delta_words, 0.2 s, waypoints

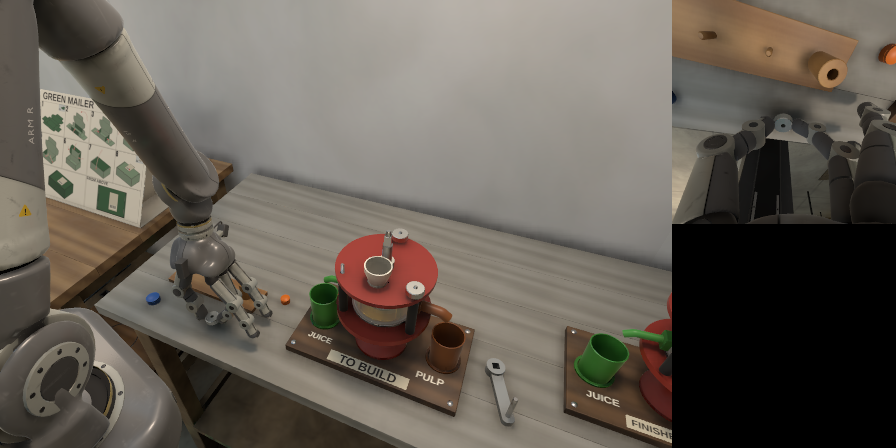R -262 620 519, -1 98 -20, 97 -5 -25, 22, tips 0 -25 176, 30 103 173, 0 21 178, -30 103 173. Base. Camera 658, -2 61 79, 100 3 0

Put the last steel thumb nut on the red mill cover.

R right 10 up 44 near 3 ccw 4 close 14t500503499i500498501m500496499r500497502 B500500500
